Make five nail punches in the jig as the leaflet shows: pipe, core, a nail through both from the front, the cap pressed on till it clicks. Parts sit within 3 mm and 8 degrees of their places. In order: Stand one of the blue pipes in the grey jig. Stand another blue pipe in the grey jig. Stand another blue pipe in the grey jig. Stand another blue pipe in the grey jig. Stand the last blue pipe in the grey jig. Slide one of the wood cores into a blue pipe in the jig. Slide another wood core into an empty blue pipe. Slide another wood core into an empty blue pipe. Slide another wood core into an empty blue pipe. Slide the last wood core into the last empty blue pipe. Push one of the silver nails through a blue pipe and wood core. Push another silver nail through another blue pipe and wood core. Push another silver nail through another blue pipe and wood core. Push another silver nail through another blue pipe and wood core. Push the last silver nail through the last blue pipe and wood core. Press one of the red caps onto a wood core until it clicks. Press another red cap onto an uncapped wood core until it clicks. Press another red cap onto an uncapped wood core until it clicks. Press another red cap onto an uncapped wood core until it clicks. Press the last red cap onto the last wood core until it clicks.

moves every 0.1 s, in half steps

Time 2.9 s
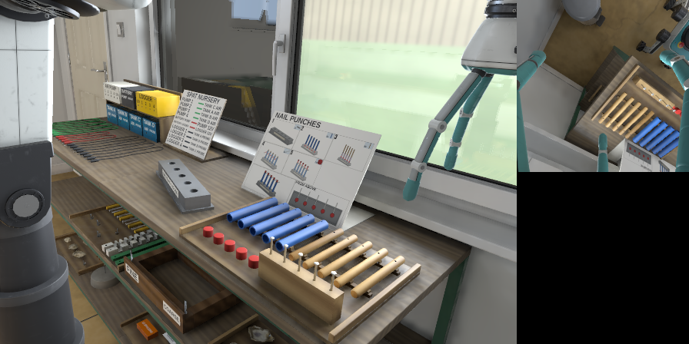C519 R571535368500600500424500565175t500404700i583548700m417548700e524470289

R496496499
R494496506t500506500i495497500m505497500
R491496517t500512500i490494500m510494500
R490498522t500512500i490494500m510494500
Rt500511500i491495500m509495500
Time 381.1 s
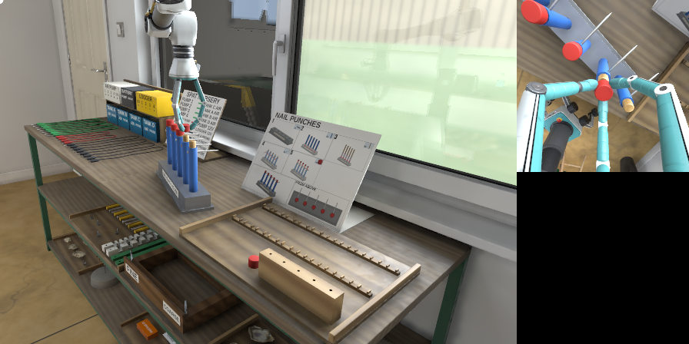C519 R446560537500600500568499427020t500485697i514509699m484509699e454464447

hold
hold
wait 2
R501498496
R503498495
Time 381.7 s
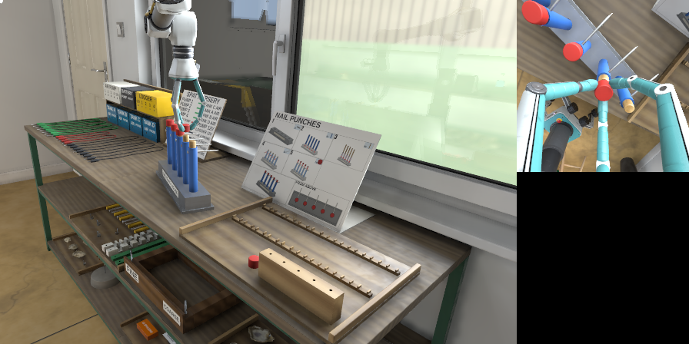C519 R446560537500600500568500427020t500485697i514509699m484509699e454464447

hold
hold
hold
Rt500518494i466487485m534484484
hold
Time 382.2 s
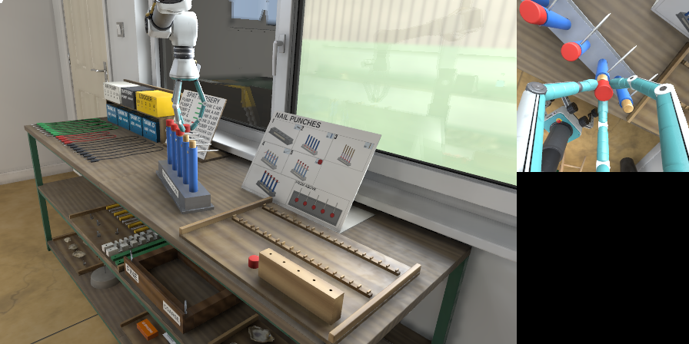C519 R446560537500600500568500427021t500485697i514509699m484509699e454464447

hold
R496500499498500499500
R494504502497500497500
R494508502494500495500
R494512502496500495500
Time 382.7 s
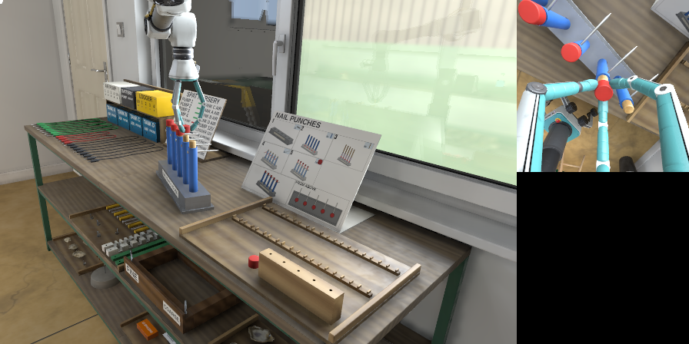C519 R446561537502600498568498427021t500485697i514509699m484509699e453465449

R496512499
R498512499
R499512498t500517495i467487485m534485484
R499512496
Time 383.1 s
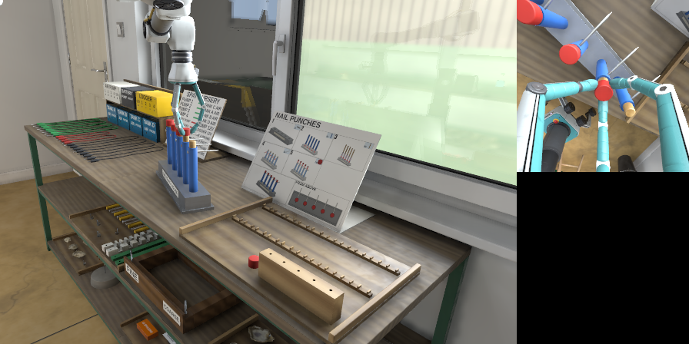C519 R446563538503600497568496427021t500485698i514509699m484510699e453466450

R497512497
R497512497t500516495i469488487m533485485
R497512497t500514496i470489488m531486486
R498512499t500513496i471490488m530487486
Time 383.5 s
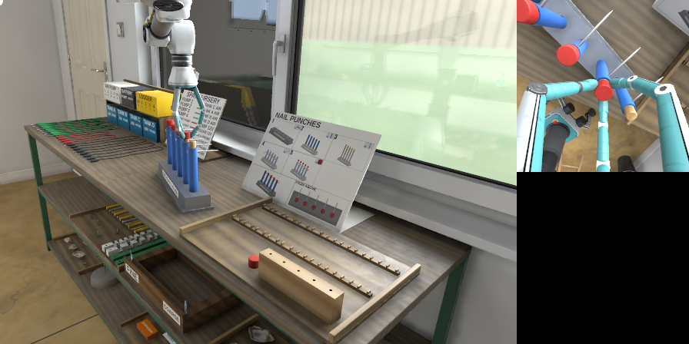C519 R446566537503600497568496427021t500485698i514509699m484510699e453467450

R499512498t500512496i473491489m529488487
R499512498t500511497i474491490m528488488
R499514496
Rt500512496i472491489
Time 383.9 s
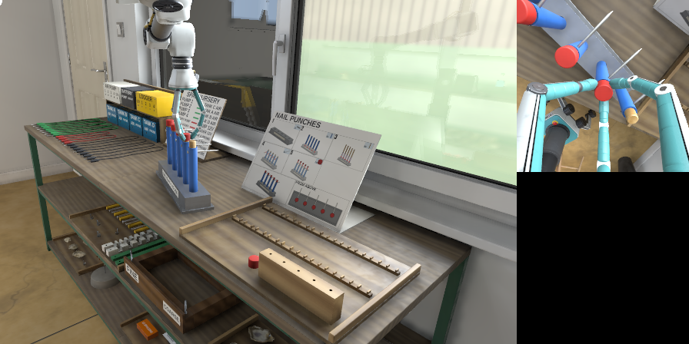C519 R446567538503600498568496427021t500485698i514509699m485511698e453467451

R499498498
hold
R499498498
Rm527485488
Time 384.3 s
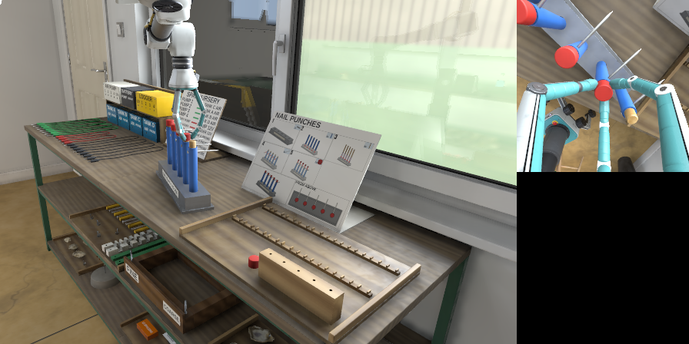C519 R446567538503600497568496427021t500485698i513510699m485511698e453468451

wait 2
Rt500511497i479491492m522488491
R496498495t500504499i492497497m509495497
Rt500499500i501500500m499500500
Rt500499500i501501500m499501500
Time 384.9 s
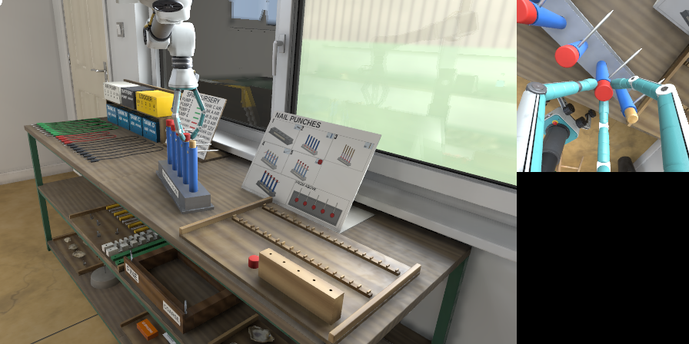C519 R446567538503600497568496427025t500484698i515511699m483512699e453467451

Rt500498500i500501500m499501500
Rt500497500i501501500m499501500
Rt500494500i505503500m497502500
Rt500493500i507503500m495502500
Rt500494501i506501500m496501500
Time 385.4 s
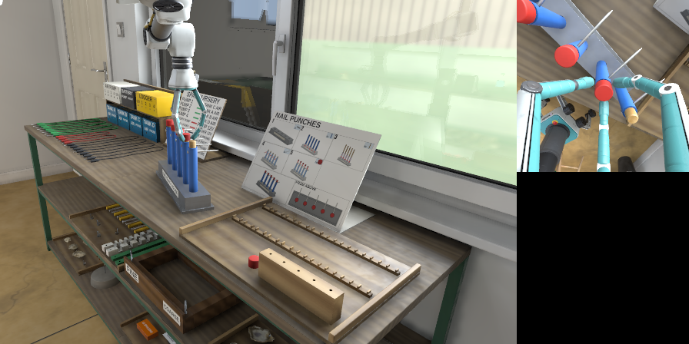C519 R446567538503600497568496427035t500477698i519514699m479514699e453467451

hold
R499494496t500498501
R500476494i501500500
R504452484
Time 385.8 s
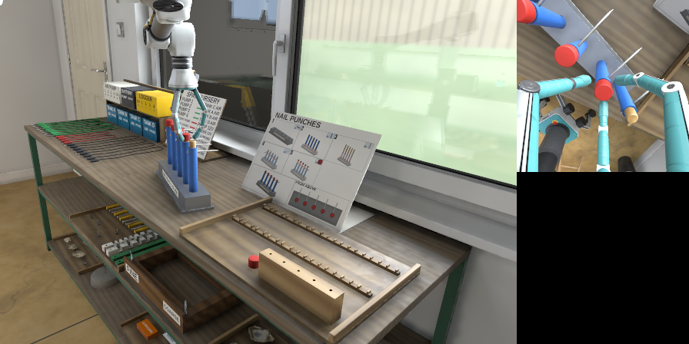C519 R446567537503600497568496427040t500473699i522514699m477514699e453467450

R518442457
R537444424
R556460395
R567478377501500502500
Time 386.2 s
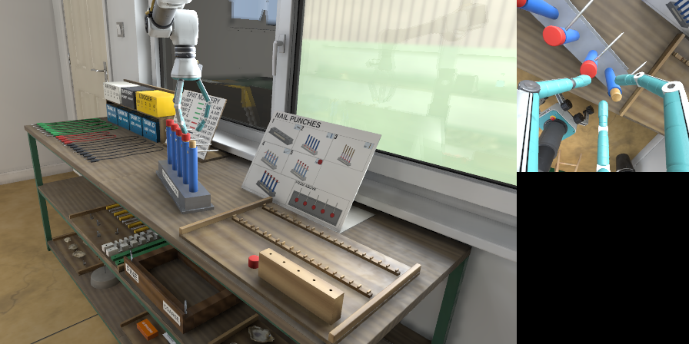C519 R451558528503600498568496427041t500473700i523514699m477514699e455458441

R570500372
R570520372e498444417
R567538377501502502500
R564554382
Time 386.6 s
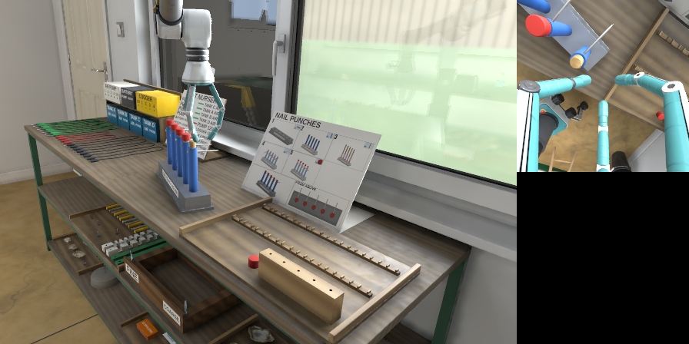C519 R463561508502600498569497427041t500473700i523514699m477514699e454446426

R564564382
R563568385501500502500
R563570385
R563570385
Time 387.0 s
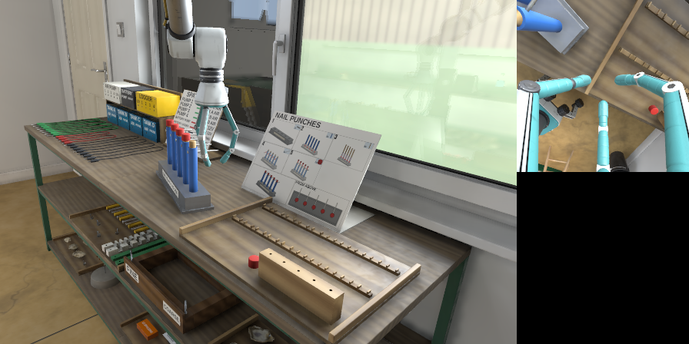C519 R472570491501600498568498427041t500473700i523514699m477514699e453442419

R563570385e502510479
R563570385e504516484
R562570387502500499500
R564570386
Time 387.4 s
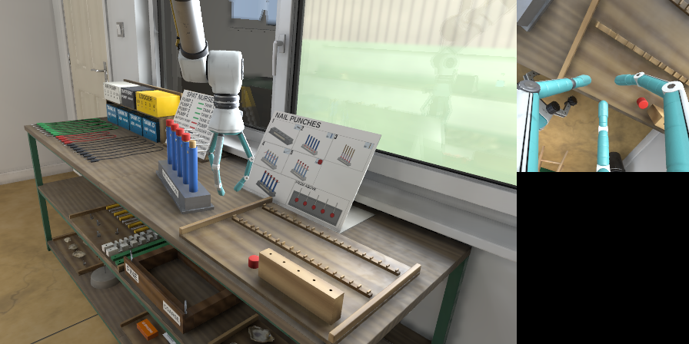C519 R484584471501600499568499427041t500473700i523514699m477514699e453442415

R562570387
R562568387500500500500
R558566390500500500500
R554562398e512562484
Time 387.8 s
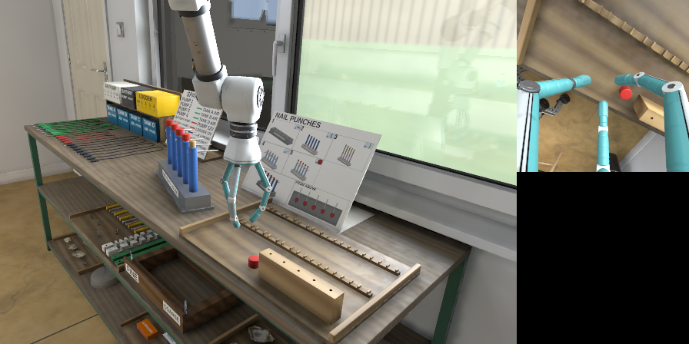C519 R495596452500600499568500427041t500473700i523514699m477514699e454447414

R545552415500500500500e509560483
R534540433e509556489
R521524458
R508510479
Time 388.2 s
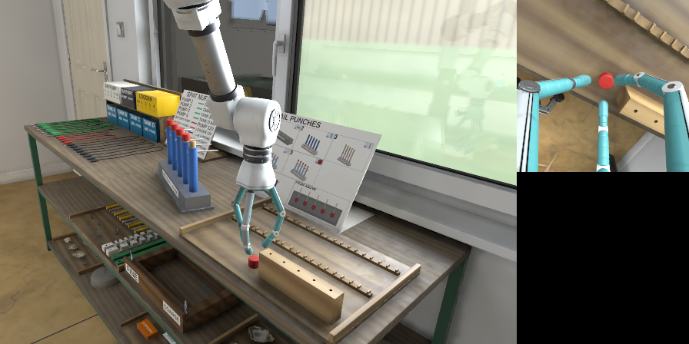C519 R501604440500600500568500427041t500473700i523514699m477514699e455454411

hold
hold
hold
hold
R499518502
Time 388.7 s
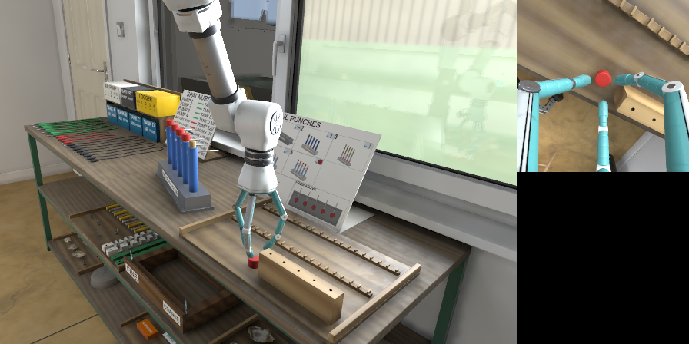C519 R502604439500600500568500427041t500473700i523514699m477514699e455455411

R499538504
R500548506
R500544506
R497528503
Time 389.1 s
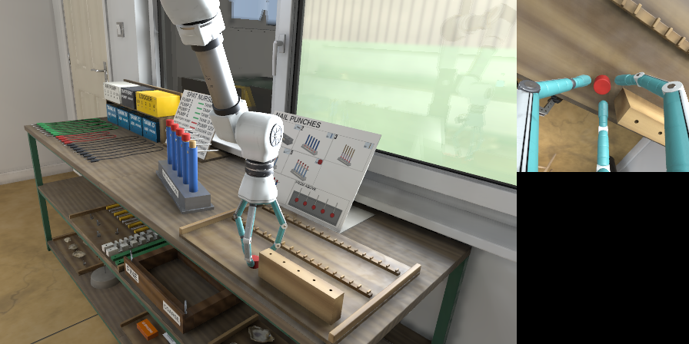C519 R502611440500600500568500427041t500473700i523514699m477514699e456461415

hold
R496502499
hold
hold
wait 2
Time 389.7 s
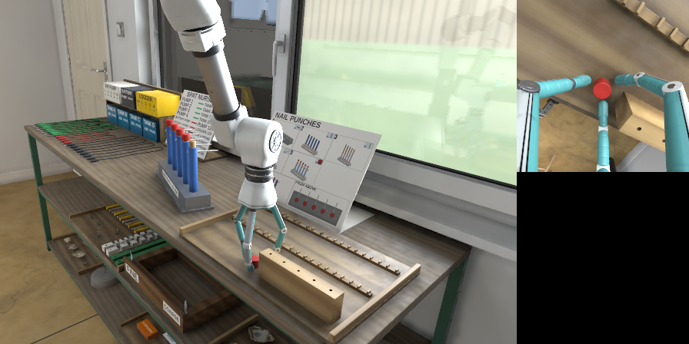C519 R502613440500600500568500427041t500473700i523514699m477514699e457462416

R494496502
R492496502
hold
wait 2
Rt500503500i499499500m501499500
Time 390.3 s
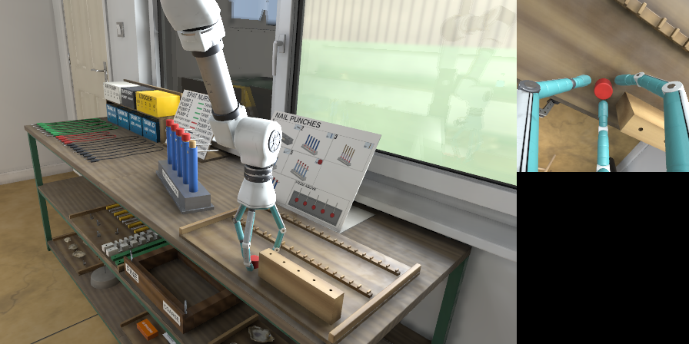C519 R502613440500600500568500427041t500473700i523514699m477514699e457462416

Rt500505500i494496500m506496500
Rt500505500i492495500m508495500
Rt500505500i497498500m503498500
Rt500505500i497498500m503498500
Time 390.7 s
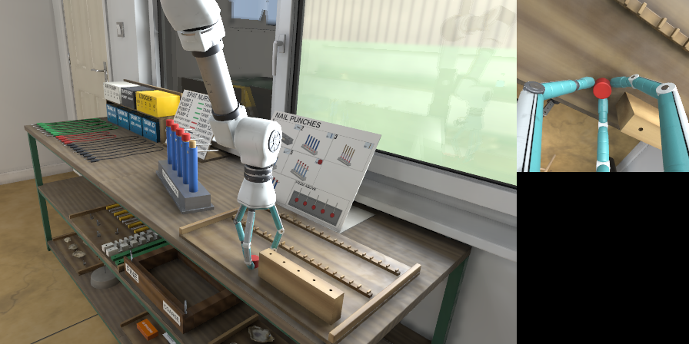C519 R502613440500600500568500427027t500480700i517510699m483510699e457462416

Rt500510497i489493496m511493496
Rt500502500i499499500m501499500
Rt500508498i491495498m508495498
Rt500519493i477487490m522487491
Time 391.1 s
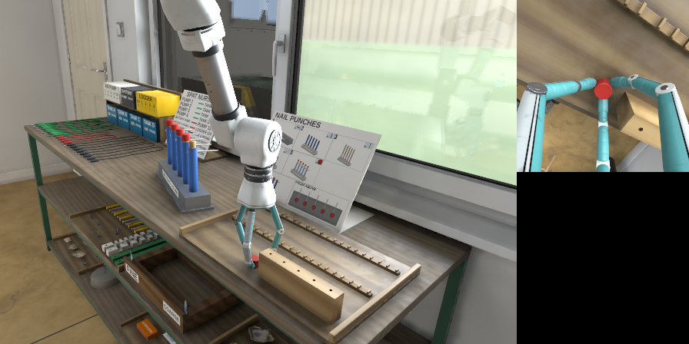C519 R502613440500600500568500427023t500483699i516509699m485509699e457462416

Rt500528488i466481483m533480483
R496492501t500523491i471483486m528483487
R495472504t500518494i475485489m525484489
R489448512t500517494m524485489
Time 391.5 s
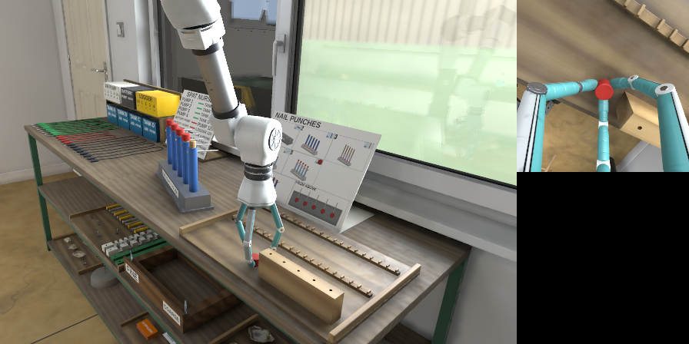C519 R502612441500600500568500427021t500485698i515509699m486509699e457461416

R475428535i476485489
R460418560502500499500t500516495i477486490m523486490
R446416583
R438420597e492454507
